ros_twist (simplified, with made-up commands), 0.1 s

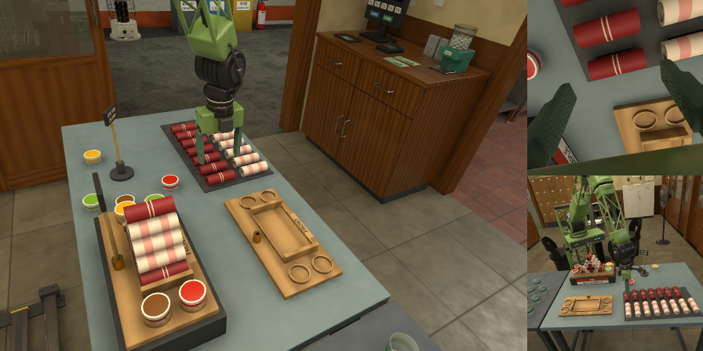R 848 61 92, 0 0 -100, 89 -46 0, 93. Base. Camera 255 -402 595, 70 38 -60, 53 -84 9

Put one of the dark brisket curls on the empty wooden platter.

twist: {linear: {x: -0.017, y: -0.006, z: -0.049}, angular: {x: 0.00, y: 0.00, z: 0.00}}
gripper: {position: 0.093}
cmd_vel: {linear: {x: 0.000, y: 0.000}, angular: {z: 0.00}}
